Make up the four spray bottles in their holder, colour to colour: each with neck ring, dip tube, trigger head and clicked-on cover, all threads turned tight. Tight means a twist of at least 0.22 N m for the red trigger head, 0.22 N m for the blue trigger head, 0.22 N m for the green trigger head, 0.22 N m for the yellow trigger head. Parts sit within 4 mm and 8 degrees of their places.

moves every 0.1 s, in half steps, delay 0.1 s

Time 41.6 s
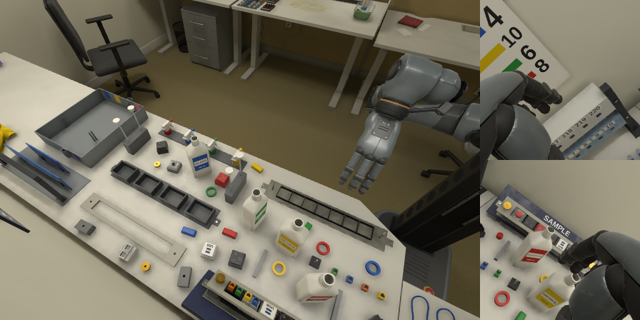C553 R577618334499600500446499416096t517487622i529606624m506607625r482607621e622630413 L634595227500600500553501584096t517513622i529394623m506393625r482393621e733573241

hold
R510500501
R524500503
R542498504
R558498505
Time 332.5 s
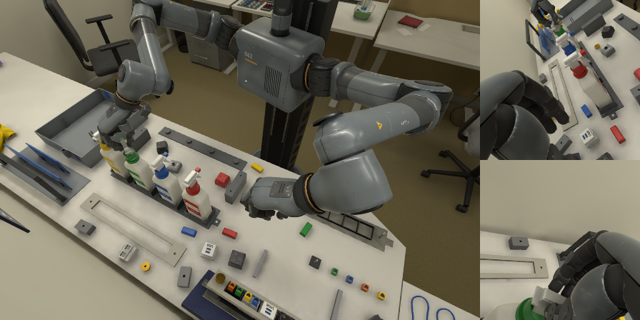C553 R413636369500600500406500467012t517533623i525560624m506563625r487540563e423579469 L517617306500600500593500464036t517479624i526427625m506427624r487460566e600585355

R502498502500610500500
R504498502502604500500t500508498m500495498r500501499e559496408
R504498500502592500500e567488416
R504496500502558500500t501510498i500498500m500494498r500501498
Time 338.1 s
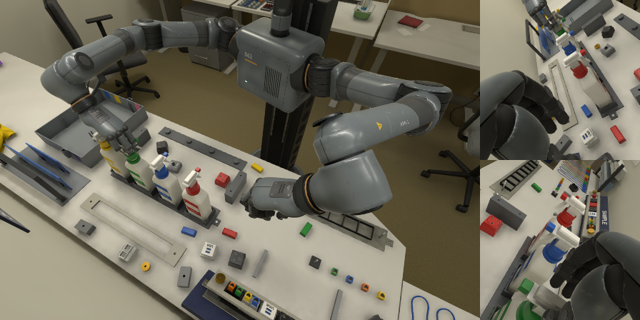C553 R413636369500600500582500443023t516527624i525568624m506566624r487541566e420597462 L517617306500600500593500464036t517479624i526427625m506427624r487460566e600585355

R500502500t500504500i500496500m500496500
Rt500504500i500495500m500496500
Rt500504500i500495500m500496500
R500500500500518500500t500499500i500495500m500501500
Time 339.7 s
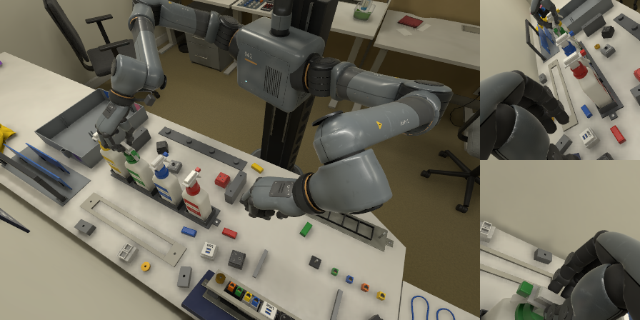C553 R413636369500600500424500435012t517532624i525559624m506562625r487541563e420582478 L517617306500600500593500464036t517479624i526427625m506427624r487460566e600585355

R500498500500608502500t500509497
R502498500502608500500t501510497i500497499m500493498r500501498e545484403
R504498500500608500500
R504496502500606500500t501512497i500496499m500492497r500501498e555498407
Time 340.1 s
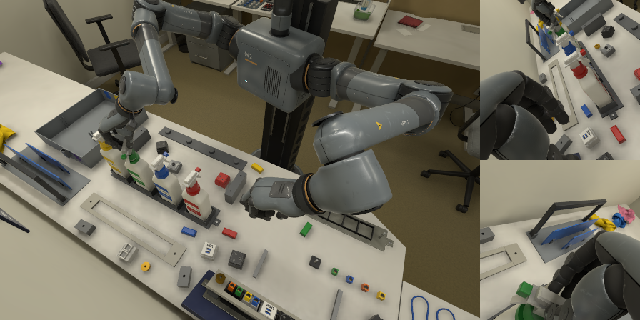C553 R412636369500600499401500510011t516532623i525558624m506561625r487541561e426579460 L517617306500600500593500464036t517479624i526427625m506427624r487460566e600585355

R504498502502590500500t501513496e562488420
R504496500502568500500t501514496i500495499m500492497r500500498e560482436
R504496500500540500500t501515495m500491496
Rt501516495i500494498m500490496
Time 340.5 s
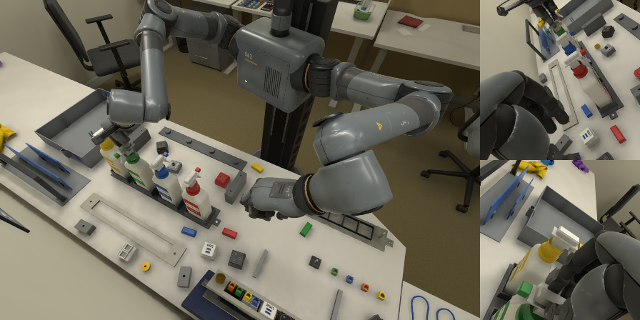C553 R413636369499600500424499565010t517533623i525558624m506561625r487542559e438577444 L517617306500600500593500464036t517479624i526427625m506427624r487460566e600585355

Rt501517494i499493497r500501499
Rt502518494m500489495r500501499
Rt502520493r500501498
Rt501516495i500494498m500491496r500500499e504494500
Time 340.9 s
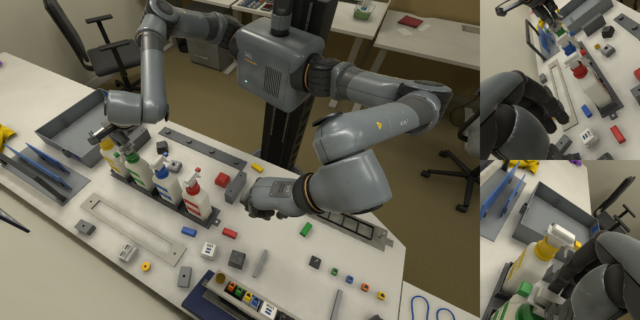C553 R413636369500600501426499567010t517533623i524558624m506561625r486543558e440577442 L517617306500600500593500464036t517479624i526427625m506427624r487460566e600585355

Rt500506499i500498500m500496499
R500498500t500499500i500501500m500501500r500500501e508490500
Rt500499500
Rt500498500i500502500m500502500r500500501
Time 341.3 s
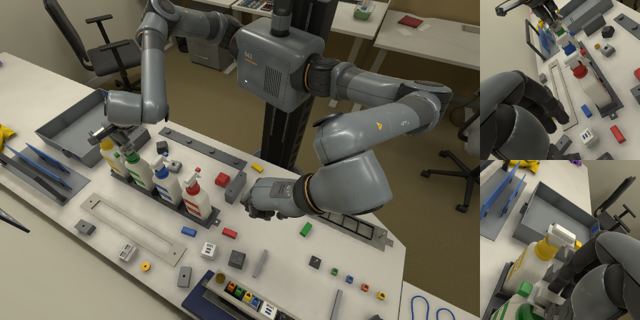C553 R413636369500600500425499567012t516532624i525559624m506561625r486543558e441576442 L517617306500600500593500464036t517479624i526427625m506427624r487460566e600585355

Rt500498500i500502500m500503500
Rt500495500i501506500m500505500r500499501
Rt500491500i501511500m500509500r500498504
Rr500498506
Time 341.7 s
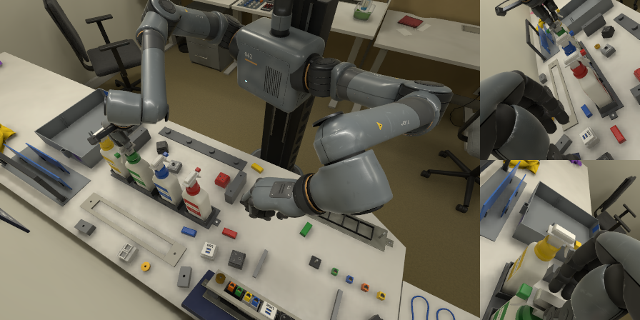C553 R413636369500600500425500567020t516528624i525563624m506566625r487542559e441575442 L517617306500600500593500464036t517479624i526427625m506427624r487460566e600585355

hold
Rr500500504
Rt501500500r500500503
hold
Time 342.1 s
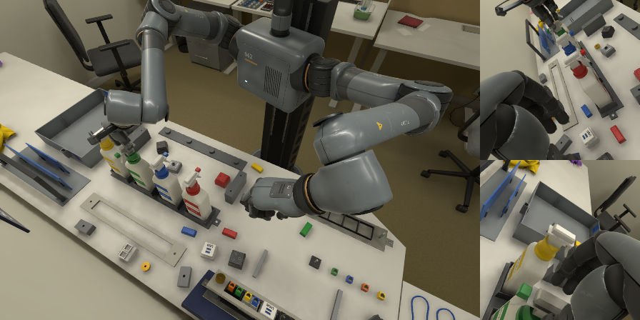C553 R413636369500600500425500567034t516521624i526571624m506572625r487540565e441575442 L517617306500600500593500464036t517479624i526427625m506427624r487460566e600585355

R500498500
R500496500e508490500
R500480500e510486501
R502464502500498500500e508484506
R502470502500478500500e495480520
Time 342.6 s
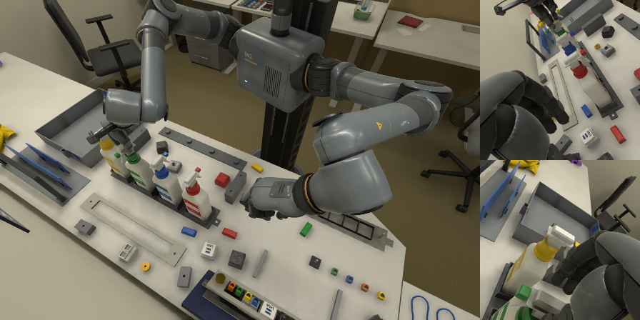C553 R413634369500600500425500567033t517522624i526571624m506572625r487540566e442574442 L517617306500600500593500464036t517479624i526427625m506427624r487460566e600585355

R500488500500454500500e482474539
R496498500500426500500e468472562
R496502502500406498500
R500502502500396498500
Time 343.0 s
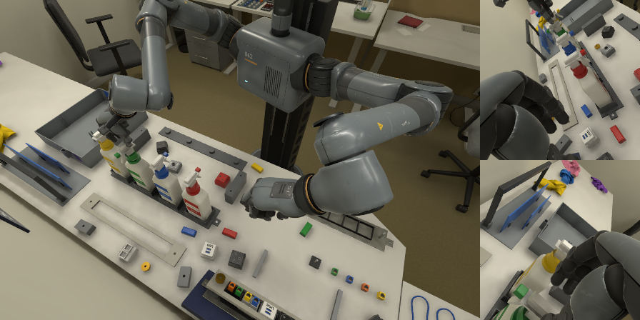C553 R413631369500600500408500539033t517522624i526571624m506572625r487540566e439569450 L517617306500600500593500464036t517479624i526427625m506427624r487460566e600585355

R500500500500394500500
R500502500500394500500
R500502500500392498500
R500502500500392498500e468524576
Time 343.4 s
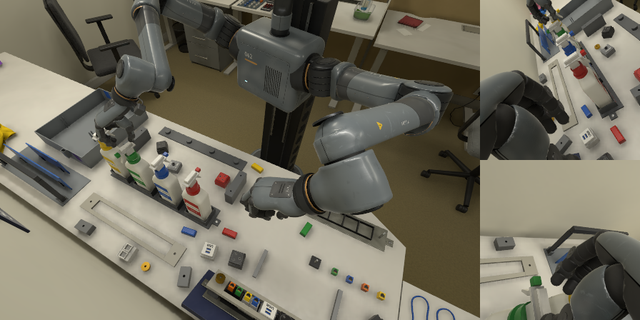C553 R413631369500600500408500462033t517522624i526571624m506572625r487540566e428569469 L517617306500600500593500464036t517479624i526427625m506427624r487460566e600585355

R498500502500394498500
R500500500500400498500
R498502500500408498500
R500500498500410498500e478550501
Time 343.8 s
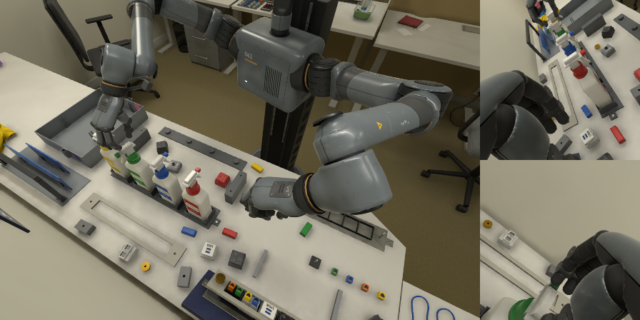C553 R413631369500600501462501407033t517522624i526571624m506572625r487540566e423574482 L517617306500600500593500464036t517479624i526427625m506427624r487460566e600585355

R500500498500408498500e471576484
R500502500500406498500e476582461
R498502500500400498500
R500502500502400498500
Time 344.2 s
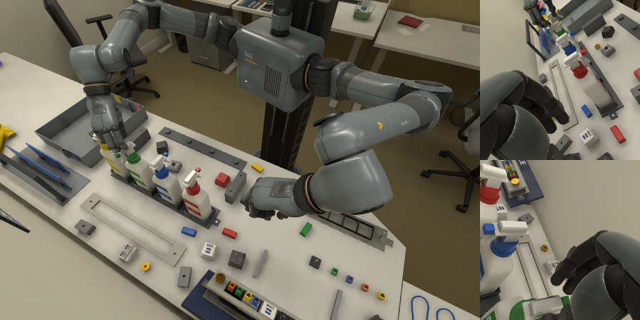C553 R413631369499600500529500404033t517522624i526571624m506572625r487540566e418588479 L517617306500600500593500464036t517479624i526427625m506427624r487460566e600585355

R504500500502416498500
R504500500500440498500
R502500502500470500500
hold
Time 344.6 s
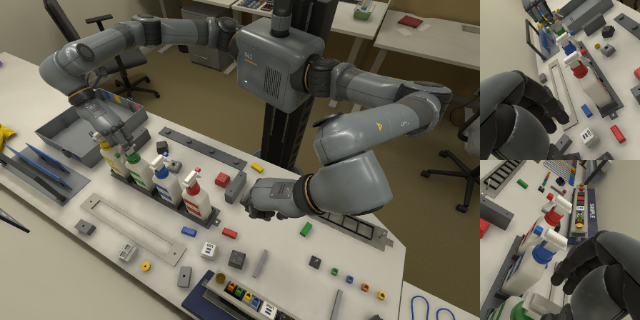C553 R413631368500600499579499439033t517522624i526571624m506572625r487540566e420595464 L517617306500600500593500464036t517479624i526427625m506427624r487460566e600585355

R500500502
R500500500502500500500
hold
hold
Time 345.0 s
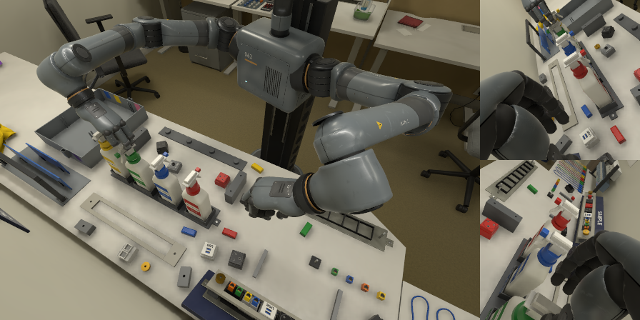C553 R413631369500600500581500442033t517522624i526571624m506572625r487540566e420596462 L517617306500600500593500464036t517479624i526427625m506427624r487460566e600585355

hold
R500518502t500502500m500498500
R500534502t500506500i500496501m500494500
R500530502
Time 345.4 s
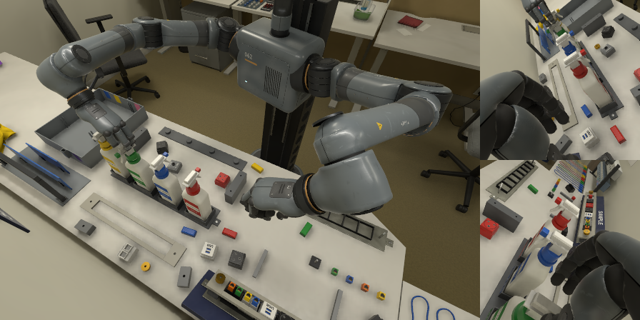C553 R413632369500600500581500442033t517522624i526571624m506572625r487540566e420596462 L517617306500600500593500464036t517479624i526427625m506427624r487460566e600585355

R500514500t500505500i500495500m500494500
Rt500504500i499493500m500494500
Rt500504500i499493500m500494500
Rt500504500i499494500m500494500
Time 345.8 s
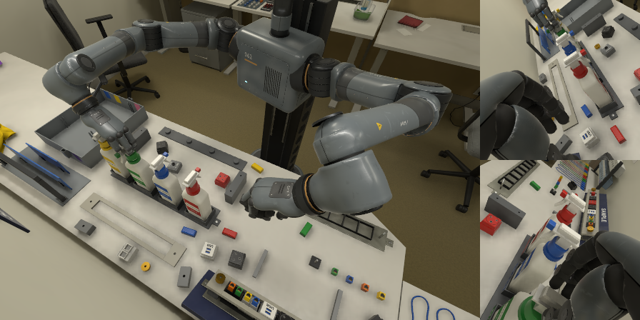C553 R413636369500600500581500442020t517529624i525565625m506564625r487540566e419598463 L517617306500600500593500464036t517479624i526427625m506427624r487460566e600585355

R500500500500504500500t500505500i499493500m500494500
R500502500500524500500t500500499i499493499m500499499e492492527
R498502502500550500500t500503499i500497499m500497499
R496502502500576502500t501510497i500497498m500495497r500500499
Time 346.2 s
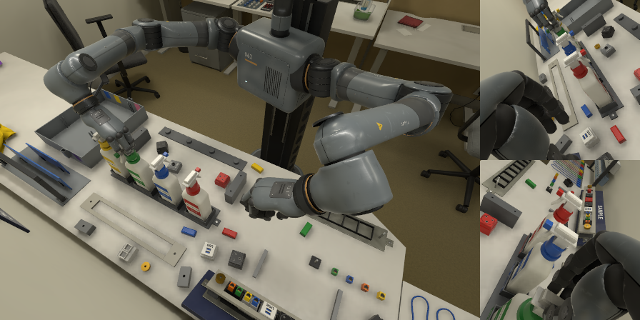C553 R414636369500600500577500436013t517530624i524558626m506560626r487540566e419597465 L517617306500600500593500464036t517479624i526427625m506427624r487460566e600585355

R496502502500594502500i500499499m500495498r500500498e490466577
R498502502498596500500
R500502500498592500500
R502502500498592500500r500500499
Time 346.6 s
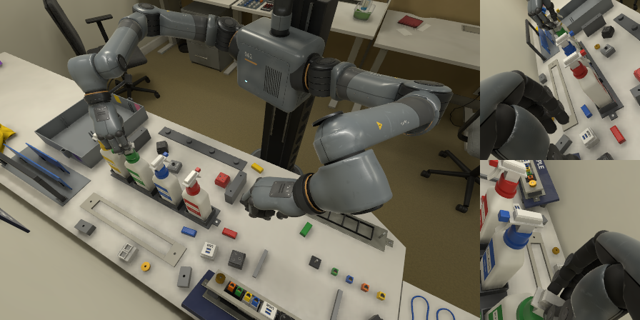C553 R413636369500600501524501403012t516531624i524558624m506560625r487540565e417591480 L517617306500600500593500464036t517479624i526427625m506427624r487460566e600585355

R500502500500592502500e509468510
R500500500500594502500
R500500500500598502500
R500500500498604502500e513482449
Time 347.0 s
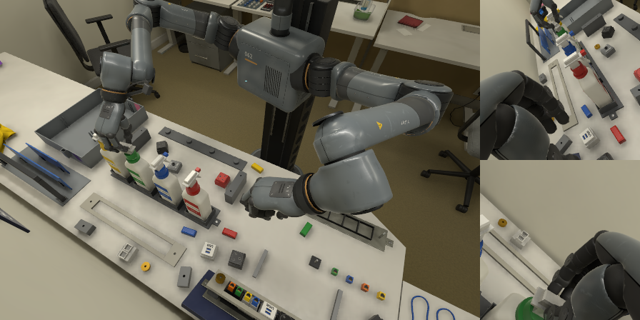C553 R413636369500600501457501410011t516531624i524558625m506560625r487540564e418585482 L517617306500600500593500464036t517479624i526427625m506427624r487460566e600585355

R500500500498606502500
R500498500500604502500t502510498i500497499m500494498r500500499
R500498500500604502500t502511497i500496499e533488410
R502498500500606502500
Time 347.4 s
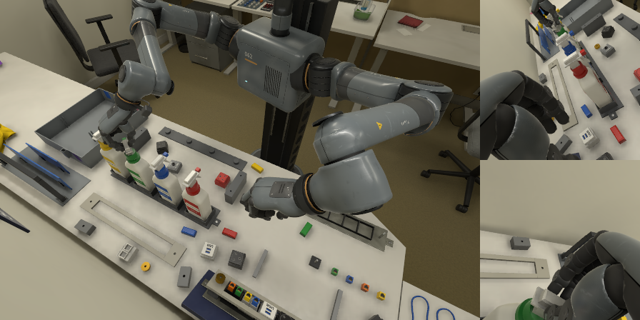C553 R413637369501600500406500465011t517531624i524558625m506559625r487540564e421582469 L517617306500600500593500464036t517479624i526427625m506427624r487460566e600585355

R502498500502606500500t502513496i500495498m500493497r500500499
R504496500502596500500e553490417
R504496502500576500500t502515496i500494498m500491497e558470433
R502496502500562502500t503517495m500490496r500501499e557470447
